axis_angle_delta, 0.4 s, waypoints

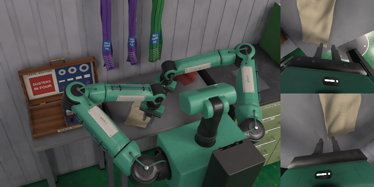R 548 -75 56, 16 5 -99, 69 71 15, 30. L 410 65 59, 13 9 -99, -70 -70 -15, 29. Base. Camera -528 554 1282, 65 -30 -70, -40 -92 3

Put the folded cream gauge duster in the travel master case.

right position: -0.6 0.7 1.0; rotation: 0.04 0.32 -0.95 6.5; gripper: 3.2
left position: 0.9 2.4 1.8; rotation: -0.24 0.41 0.88 7.0; gripper: 4.1
base: 0.0 0.0 0.0
